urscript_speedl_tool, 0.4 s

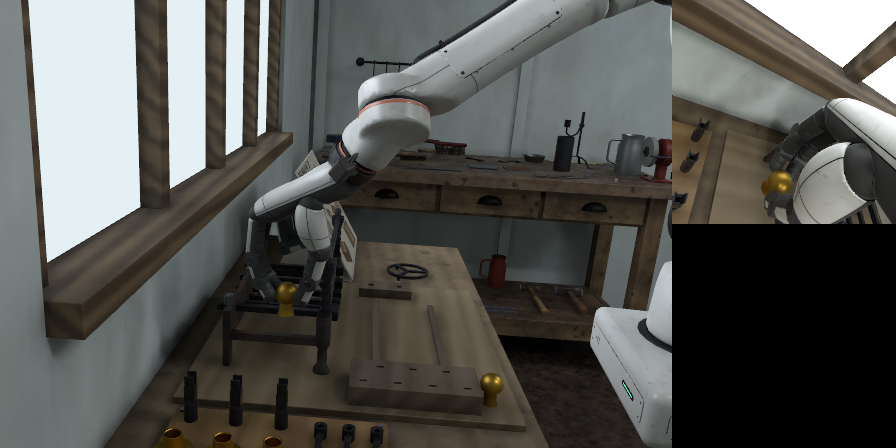R -51 310 799, 2 100 4, -90 0 44, 23, tips 21 44 176, 34 89 178, 8 89 178, -14 60 80, -31 59 73. Base. Camera 481, 1 26 97, 100 -5 0

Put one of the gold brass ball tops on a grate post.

speedl(in_tool([-0.076, -0.020, -0.199, 0.00, 0.00, 0.00]), a=5)
rq_move(239)
set_thumb([0.000, 0.000, 0.000])
set_index([0.000, 0.000, 0.000])
set_middle([0.000, 0.000, 0.000])
set_ring([0.000, 0.000, 0.000])
set_little([0.000, 0.000, 0.000])
set_base([0.000, 0.000, 0.000])
